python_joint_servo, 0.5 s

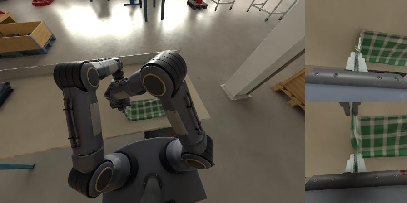R joints -53 51 -10 96 -21 42 62, 408 108 965, 19 0 -98, -2 -100 -1, 6. L joints -24 55 -21 72 -2 73 12, 523 106 967, -23 3 -97, -3 -100 -2, 7. Torso joints 569. Base. Head -12 57. Camera 42 -13 1569, 53 -11 -84, -20 -98 0
right.servo_j([-0.917, 0.890, -0.167, 1.669, -0.371, 0.740, 1.085])
right.gripper.move(0.006)
left.servo_j([-0.427, 0.951, -0.358, 1.255, -0.034, 1.272, 0.202])
left.gripper.move(0.007)
torso.move(0.569)
base.move(0.000, 0.000, 0.000)
head.move(-0.202, 1.002)

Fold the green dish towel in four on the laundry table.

right.servo_j([-0.879, 0.789, -0.173, 1.772, -0.379, 0.694, 1.046])
right.gripper.move(0.007)
left.servo_j([-0.491, 0.973, -0.359, 1.216, -0.038, 1.316, 0.276])
